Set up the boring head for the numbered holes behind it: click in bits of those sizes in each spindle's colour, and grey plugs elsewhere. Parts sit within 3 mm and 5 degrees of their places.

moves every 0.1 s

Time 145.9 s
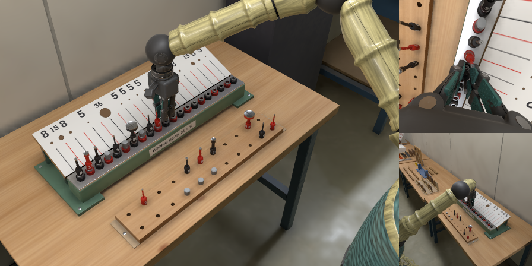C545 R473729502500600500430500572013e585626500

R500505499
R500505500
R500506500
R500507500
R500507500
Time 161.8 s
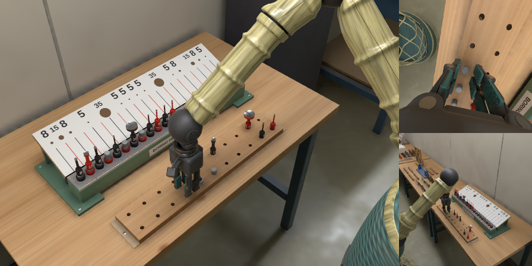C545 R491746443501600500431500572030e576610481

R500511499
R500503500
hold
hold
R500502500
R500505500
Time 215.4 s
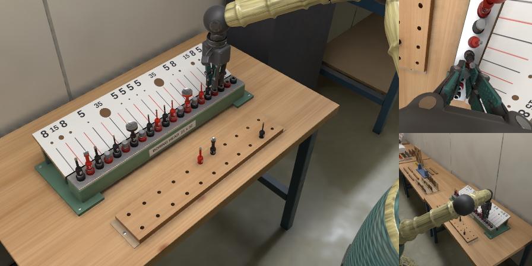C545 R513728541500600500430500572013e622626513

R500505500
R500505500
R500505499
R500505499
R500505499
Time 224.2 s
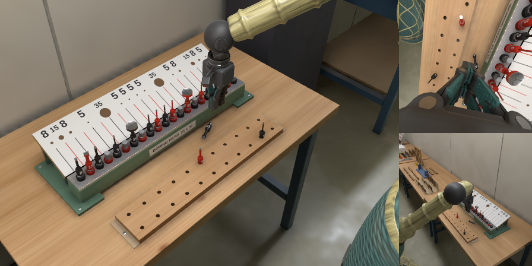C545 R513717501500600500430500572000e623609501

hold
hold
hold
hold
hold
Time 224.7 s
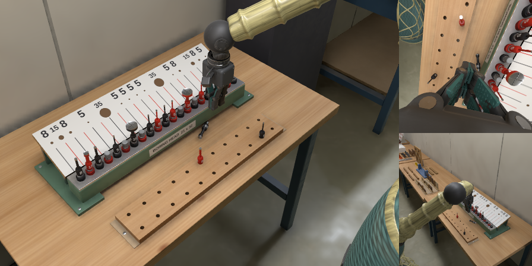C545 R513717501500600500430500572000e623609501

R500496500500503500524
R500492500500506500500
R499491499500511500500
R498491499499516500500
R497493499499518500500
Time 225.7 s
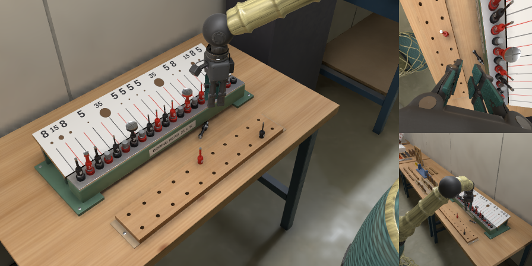C545 R511713501498600498479502598024e620602495

R496501499499520500500
R496502499499519500500
R496503499499519500500
R496504499499519501500
R496505499499520501500e492496493
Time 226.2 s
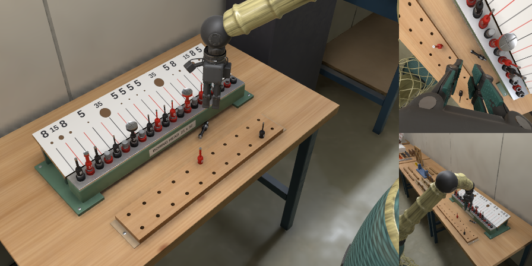C545 R509715501497600497516504599024e615598489

R496504500499520500500
R496505500499519500500
R495506499499519500500
R496506499499519500500
R496506500499519501500
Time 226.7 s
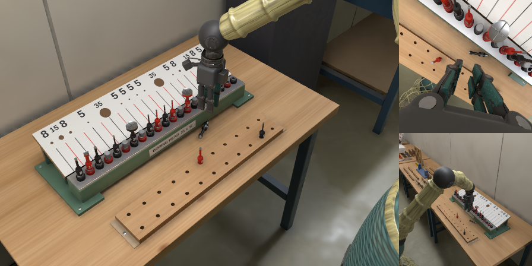C545 R507718501495600496550506586024e609595484

R496506499499519501500
R496506499499519500500e489496491
R496507499499519500500e488497491
R496508500499520500500e487496489
R496508499499520500500e487496488
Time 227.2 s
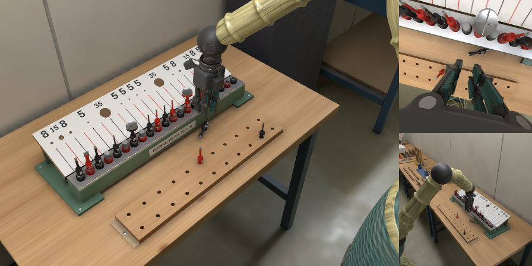C545 R505722501493600496578507562024e603593479

R495507499499519500500
R496508499499519500500
R496508500499519501500
R497509500499519501500
R496509499499519500500
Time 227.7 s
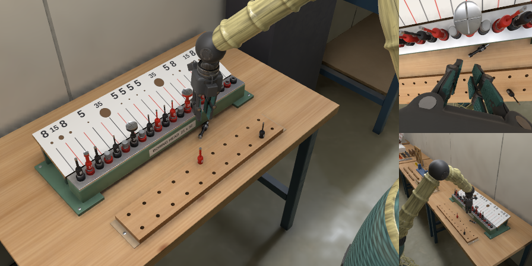C545 R503727501491600497595509530024e595592472

R496510499499520500500
R496510499500520500500
R497511499500519500500
R497511500499519500500e486502492
R497511500499519501500
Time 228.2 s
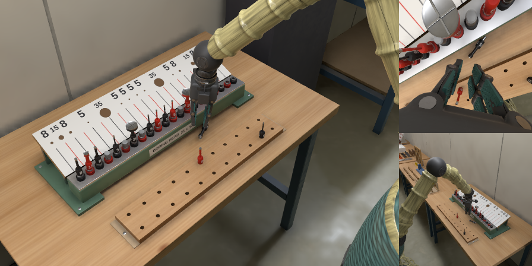C545 R501733500491600499599509493024e586592465

R498512500499519501500
R498513499499519500500
R497515499499518500500
R498521500500512500500
R500526500500506500500
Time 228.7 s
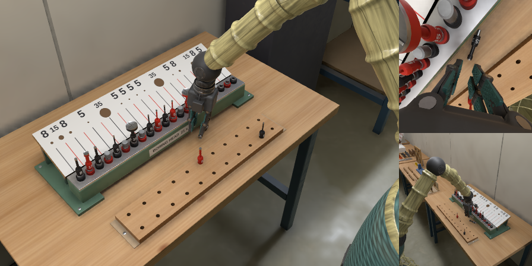C545 R500742500490600501593509465024e576594461

R501523500
R500516500500501501500
R500507499
R500501499500500500500
hold
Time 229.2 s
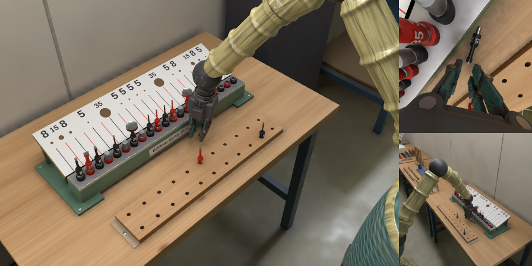C545 R500748500490599501593510463024e573598463

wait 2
R501501500
R501503500
R501505500500499500500
R500506500
R500506500
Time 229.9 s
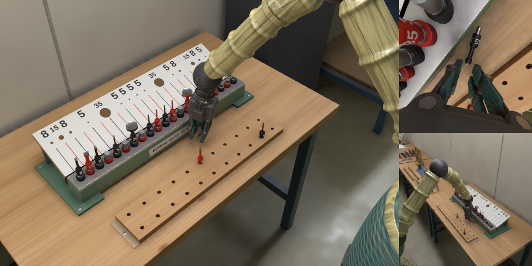C545 R500750501490599501593510464024e572599464

R501506500
R501505500
R500505500
R499505500
R499506499
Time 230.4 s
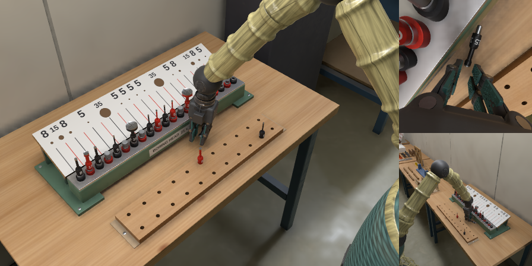C545 R500753501490599501593510464024e571600465

R500505499
R500505500
R499505500
R499506500
R499506500
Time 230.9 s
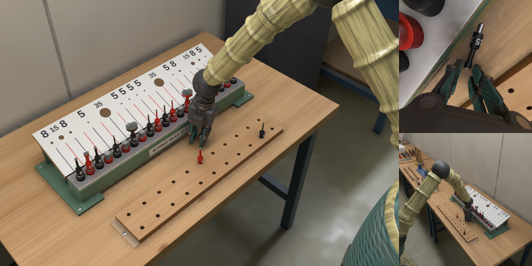C545 R500756501490599501593510464024e569602465

R500500500
hold
hold
hold
hold
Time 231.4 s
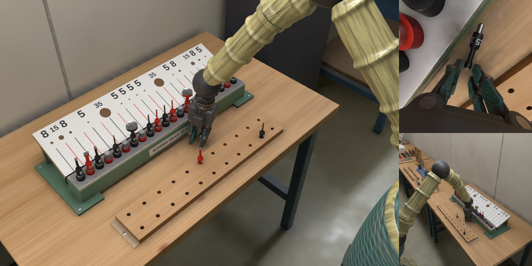C545 R500756501490599501593510464024e569602465

hold
R500500500500500500476
hold
hold
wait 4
R501499499
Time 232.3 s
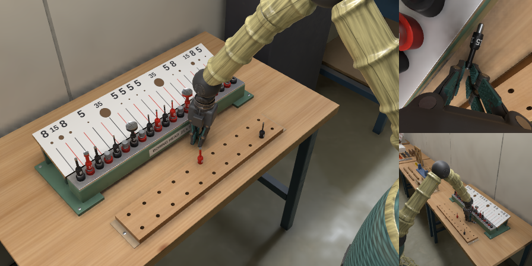C545 R500756501490600501593509464013e569602465

R504495495
R507488492
R506472493
R502457498500500501500
R501456502496501503500
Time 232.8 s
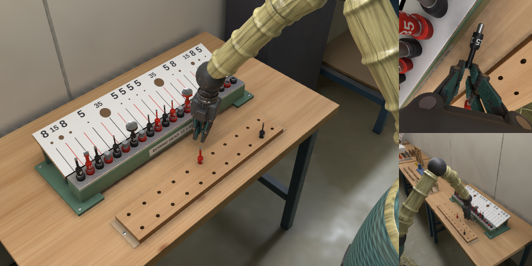C545 R502745499489599501593510464013e575595461

R502463505492503506500
R504472510488505509500
R506477514487505511500e558506550
R507479517486505512500e561513552
R508481519486506512500e559517548
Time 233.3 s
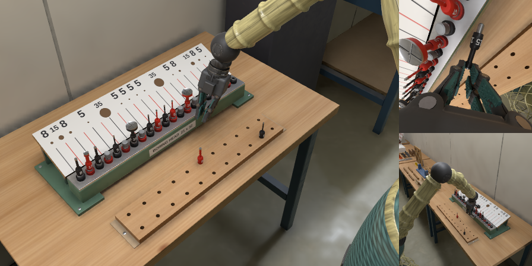C545 R504729504472594482587517454013e603594480

R508482519486506512500
R508482519486506512500
R509483521487506512500
R509483522487506512500
R509483521486506512500
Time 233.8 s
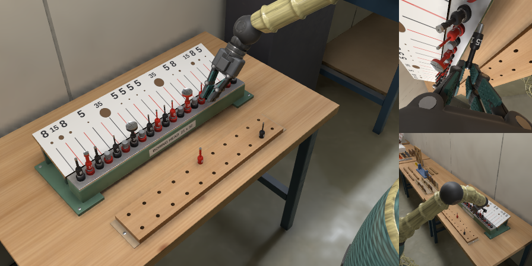C545 R509720515450579465577522440013e632607500

R510484521486505511500
R510486522487505511500
R509487522487506512500
R509487522487506512500
R510487521486506512500
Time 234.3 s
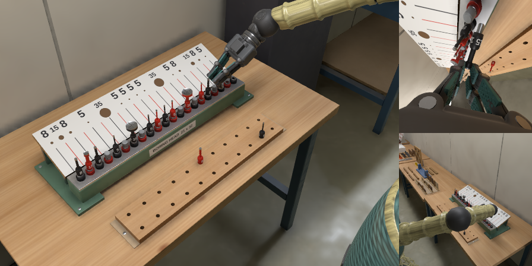C545 R514712527431555454565520427013e654627514

R509488521486506512500
R509489521487506512500e532545516
R509491521487506512500
R509492520486506512500
R509494519486505512500
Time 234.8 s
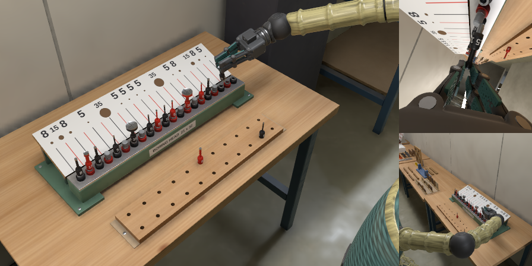C545 R519707539416526452552513416013e671650521

R508496518487505512500
R507498516487506511500
R506502514487506511500
R504507509490505510500
R502512505492504507500
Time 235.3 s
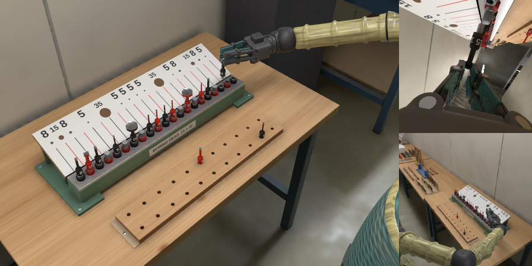C545 R523707547409498458542502409013e678668524

R501512501
R500511498
R499505497500500500500
hold
hold
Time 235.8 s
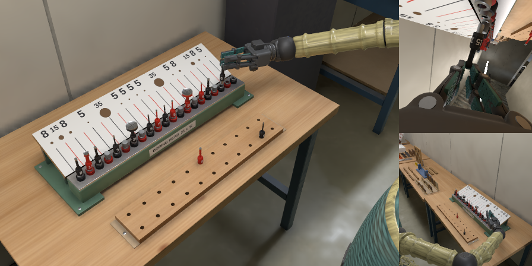C545 R523712548409493460541500409013e678671525

hold
hold
hold
hold
hold
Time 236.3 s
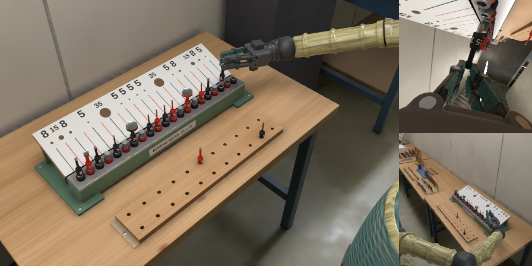C545 R523712548409494459541500409013e678671525

R500501500
R499503499
R499504498
R499505499
R500505499
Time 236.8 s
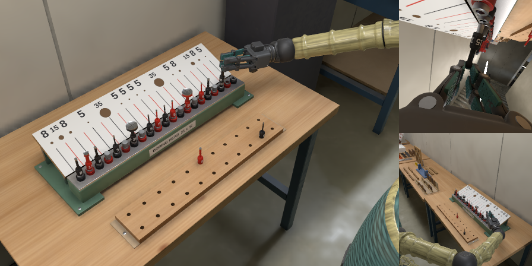C545 R522714548409493459541500409013e677672525

R500505500
R500505500
R500506499
R500505499
R500506499
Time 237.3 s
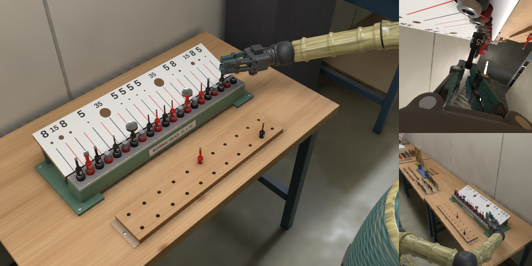C545 R523716548409493459541500409013e676672526

R500507500
R499508500
R499500500500500500500
hold
hold
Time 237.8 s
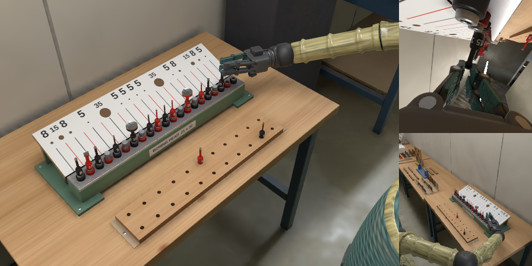C545 R522718548409493459541500409014e675673526

hold
hold
hold
R500496499501500500500
R500495499
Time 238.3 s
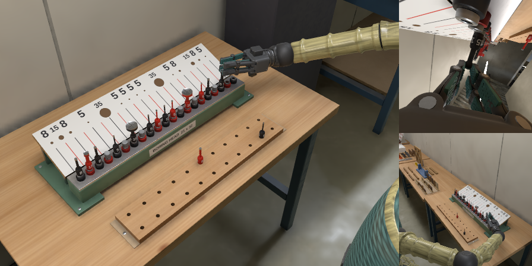C545 R522718548409493459541500409014e675672526

hold
R501495499
hold
hold
R500498498500500500500
hold
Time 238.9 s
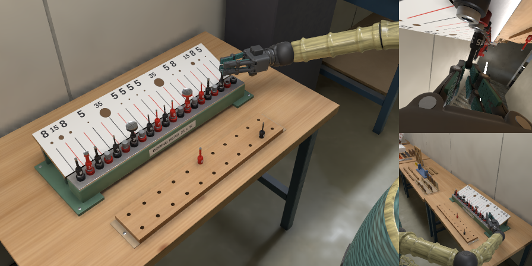C545 R522718548409494459541500409013e676672526

hold
hold
R500499499500500500500
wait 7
R500499499500500500510
hold
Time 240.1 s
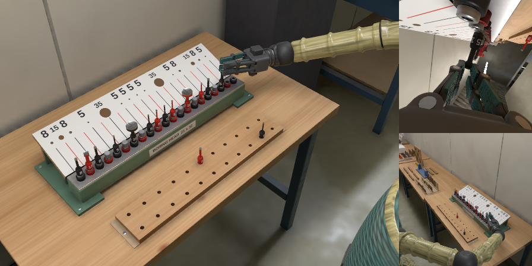C545 R522717548409494459541500409021e675672526

hold
hold
R500499499
R504492501500500501500
R507482503500500501506
R507469502
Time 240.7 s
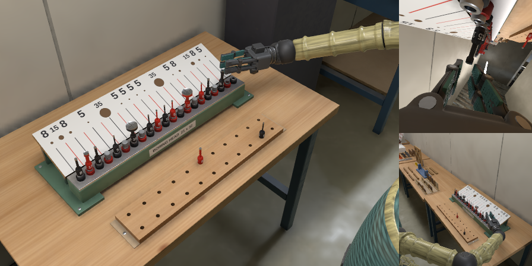C545 R524714549409493459541500409024e678672525

R504460500501498501500
R501466496505494504500
R498482493510490506500
R496493490512487507500
R496495488512486508500
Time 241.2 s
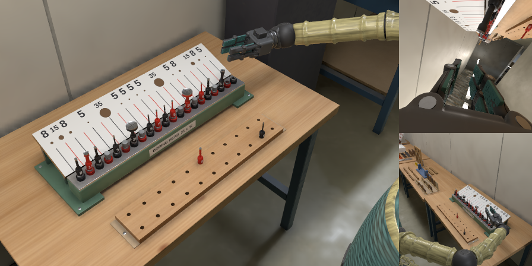C545 R525701547416492447552515416030e675667525

R496497486512487508500
R496499485512487508500
R496501485511487508500
R496502485511486508500
R495502483512486508500
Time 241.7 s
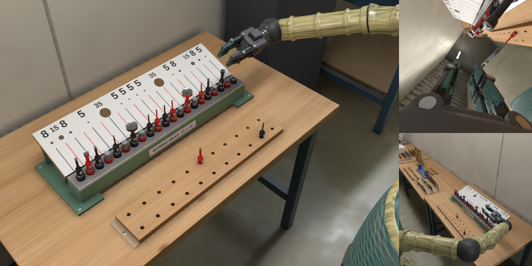C545 R523701539433495426566540437030e661663527

R495502482512487508500
R495503481512487508500
R495503482512487508500
R494504482512487508500
R494504481512487508500
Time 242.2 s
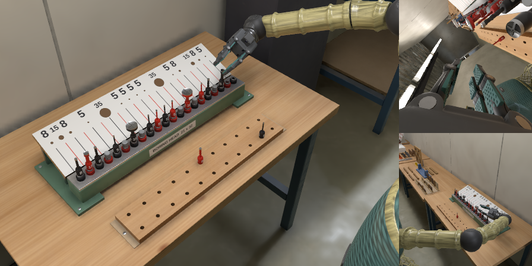C545 R520703530453504412571562465030e648659528

R495505481512487507500
R495505482512487507500
R494506481512486508500
R494507481512487508500
R494507481512487508500
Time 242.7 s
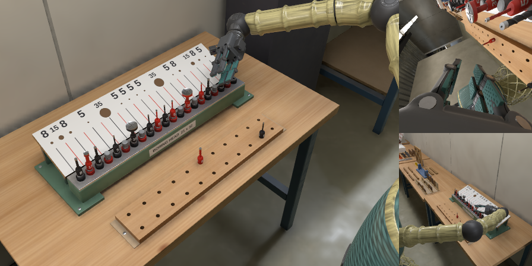C545 R517707520474519405565576497030e636655527

R495506481512487508500
R494506481512487507500
R494507481512487507500
R494508481512487508500
R494508481512487508500
